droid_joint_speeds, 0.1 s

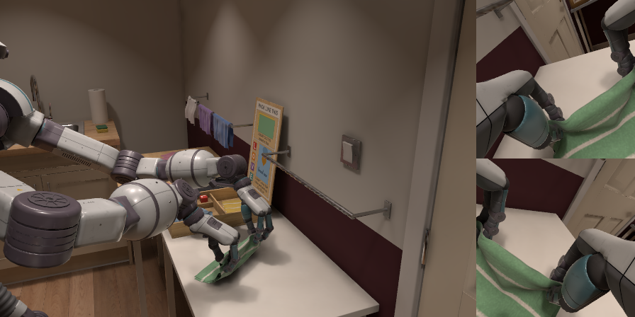R joints 102 44 -99 104 35 -76 106, 789 -181 876, 12 7 -99, 85 -52 6, 0, tips 22 44 153, 30 63 155, 5 61 155. L joints 78 14 -46 66 58 -62 -15, 901 -46 879, 0 -10 -99, -67 73 -8, 0, tips 21 -50 153, 33 -64 154, 4 -63 155. Torso joints 476. Base. Camera 693 -1215 1543, 12 94 -31, 99 -13 -1

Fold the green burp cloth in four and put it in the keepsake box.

[-0.02, -0.02, -0.01, -0.28, 0.14, 0.22, -0.21, 1.00, 0.000, 0.000, 0.000, 0.000, 0.000, 0.000, 0.000, 0.000, 0.000, 0.13, -0.23, -0.04, -0.50, 0.02, 0.09, -0.20, 1.00, 0.000, 0.000, 0.000, 0.000, 0.000, 0.000, 0.000, 0.000, 0.000, -0.004, 0.000, 0.000, 0.00]
